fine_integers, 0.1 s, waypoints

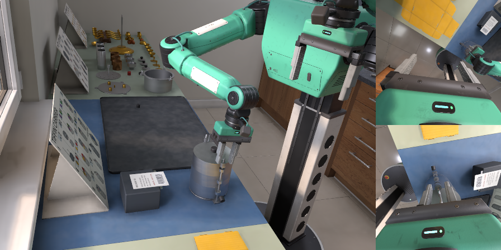R 494 81 939, 11 -1 -99, 94 -33 11, 32. L 532 332 1286, 0 -1 -100, 0 -100 1, 110. Base. Camera 1168 691 1504, -57 -68 -46, -80 60 10
49379,8091,93900,24980,17726,1340,3244,53166,33243,128633,31350,-3,-5,11000,0,0,0

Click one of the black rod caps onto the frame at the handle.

49114,7691,95327,25627,18180,70,3244,53179,33220,128620,31425,4,-22,11000,-31,-28,-5
